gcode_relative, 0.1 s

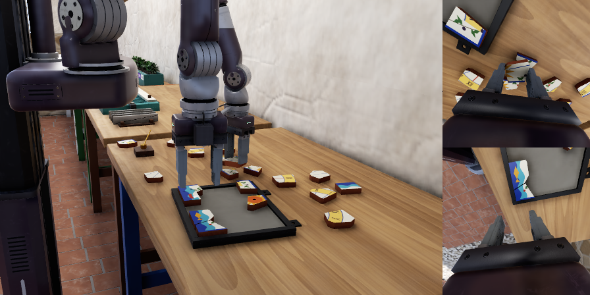R 237 -360 145, -1 1 -100, 100 0 -1, 54. L 415 -17 65, 0 1 -100, -44 90 1, 46. Base. Camera 84 -1089 431, 25 92 -29, 97 -26 1

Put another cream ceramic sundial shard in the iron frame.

T2 G91 G1 X-2.4 Y-27.2 Z-0.1 A-0.2 B0.2 C-6.3 S33.3
